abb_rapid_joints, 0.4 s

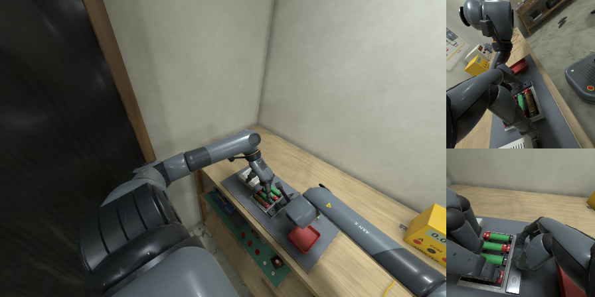R joints 69 9 -78 68 -146 52 -70, 533 235 54, 0 52 -85, 98 -17 -10, 15, tips 17 24 124, 25 67 125, 6 44 75, -13 40 67. L joints 8 57 -6 104 93 -83 -62, 478 323 96, -1 -1 -100, -16 99 -1, 70, tips 17 13 122, 29 -104 124, 6 -44 75, -13 -40 68. Torso joints 707. Base. Camera 97 66 654, 47 63 -62, 80 -60 0
T_ROB_R: MoveAbsJ [69.1,8.5,-78.1,67.8,-146.3,52.4,-69.6], vmax, fine, tool0;
T_ROB_R: g_MoveTo 14.7;
T_ROB_R: Set_thumb [17.4,24.4,123.7];
T_ROB_R: Set_index [25.4,67.4,124.7];
T_ROB_R: Set_middle [5.6,43.8,74.9];
T_ROB_R: Set_ring [-13.1,40.1,66.8];
T_ROB_L: MoveAbsJ [7.7,57.1,-5.6,104.0,92.7,-83.2,-62.3], vmax, fine, tool0;
T_ROB_L: g_MoveTo 70.0;
T_ROB_L: Set_thumb [16.9,12.5,122.0];
T_ROB_L: Set_index [28.8,-103.8,124.2];
T_ROB_L: Set_middle [5.6,-44.3,75.4];
T_ROB_L: Set_ring [-13.0,-39.8,68.5];
Set_torso [706.8];
Set_base [0.0,0.0,0.0];

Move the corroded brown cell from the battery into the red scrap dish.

T_ROB_R: MoveAbsJ [68.3,6.7,-79.4,65.0,-147.5,51.8,-69.8], vmax, fine, tool0;
T_ROB_R: g_MoveTo 17.0;
T_ROB_R: Set_thumb [7.7,21.2,123.7];
T_ROB_R: Set_index [25.5,65.7,124.4];
T_ROB_R: Set_middle [5.6,43.8,75.0];
T_ROB_R: Set_ring [-13.2,40.2,67.1];
T_ROB_L: MoveAbsJ [13.0,55.7,-10.0,98.7,93.1,-86.8,-60.0], vmax, fine, tool0;
T_ROB_L: g_MoveTo 44.8;
T_ROB_L: Set_thumb [17.0,-5.8,123.5];
T_ROB_L: Set_index [27.1,-84.1,125.0];
T_ROB_L: Set_middle [5.6,-44.2,75.2];
T_ROB_L: Set_ring [-13.0,-39.9,66.9];
Set_torso [705.6];
